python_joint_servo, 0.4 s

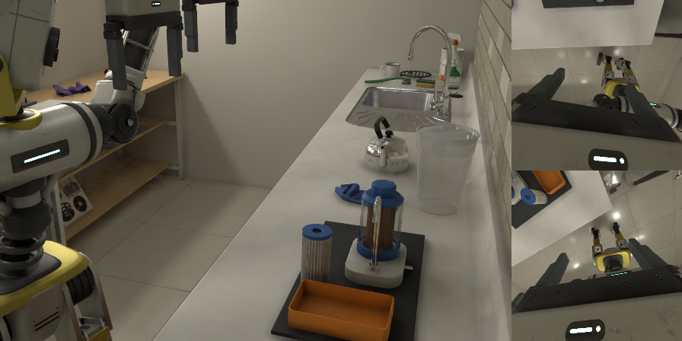R joints 153 -6 -111 53 155 -109 59, 337 52 477, 0 0 -100, 0 -100 0, 110. L joints 8 145 27 87 -29 115 -157, 272 298 494, 0 0 -100, 0 -100 0, 110. Torso joints 463. Base. Camera 946 -566 647, -52 78 -36, 83 55 0
right.servo_j([2.663, -0.112, -1.937, 0.919, 2.711, -1.906, 1.022])
right.gripper.move(0.110)
left.servo_j([0.134, 2.530, 0.480, 1.517, -0.511, 2.008, -2.748])
left.gripper.move(0.110)
torso.move(0.463)
base.move(0.000, 0.000, 0.000)

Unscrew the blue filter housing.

right.servo_j([2.663, -0.113, -1.937, 0.918, 2.710, -1.907, 1.022])
base.move(0.000, 0.000, -0.238)
